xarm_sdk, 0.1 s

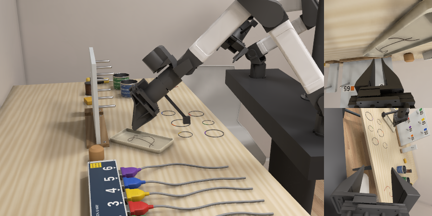R 216 -222 171, 59 51 -63, 79 -20 58, 75. L 575 158 40, 77 4 -64, -4 100 1, 18. Camera 583 1233 476, -7 -94 -33, -100 8 0
right.set_servo_cartesian([216.3, -221.5, 171.3, 137.4, -31.6, 101.3])
right.set_gripper_position(850)
left.set_servo_cartesian([575.3, 158.3, 39.7, 179.1, 50.1, -178.3])
left.set_gripper_position(206)

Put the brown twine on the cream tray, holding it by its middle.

left.set_servo_cartesian([548.0, 155.8, 68.1, 179.6, 48.8, -177.7])
